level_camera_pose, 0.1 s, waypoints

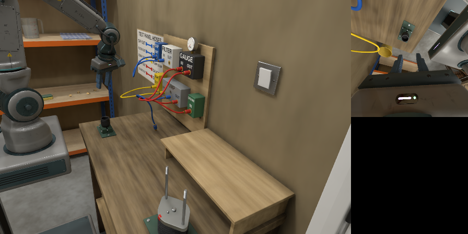R -299 323 976, -24 96 18, -53 3 -85, 36. Camera 582, 2 43 90, 100 -5 0
R425581494476596518447503415036

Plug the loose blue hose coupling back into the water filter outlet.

R432596486466577554420507440036
